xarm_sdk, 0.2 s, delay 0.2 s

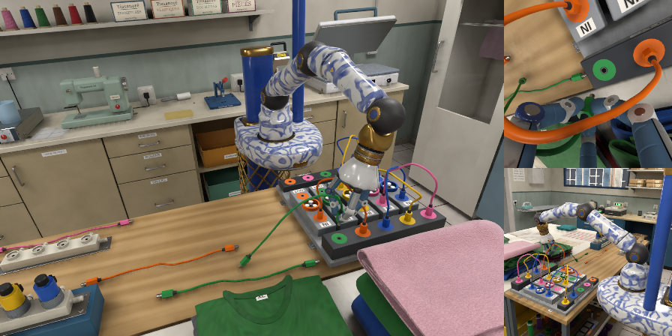R 662 -49 149, -2 -31 -95, 84 51 -19, 9, tips 0 -14 144, 10 6 143, -11 7 144. Base. Camera 1168 -388 612, -85 21 -48, 27 96 -7
arm.set_servo_cartesian([661.7, -49.3, 149.2, -168.9, 14.6, 124.1])
arm.set_gripper_position(56)
arm.move_thumb(0.0, -13.6, 144.1)
arm.move_index(9.8, 6.0, 143.1)
arm.move_middle(-11.2, 6.8, 144.1)
base.move(0.0, 0.0, 0.0)

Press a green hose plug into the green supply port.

arm.set_servo_cartesian([656.0, -40.9, 135.7, -167.9, 16.0, 103.5])
arm.set_gripper_position(187)
arm.move_thumb(0.0, 15.6, 124.0)
arm.move_index(-22.3, -12.5, 112.5)
arm.move_middle(23.8, -13.7, 110.6)
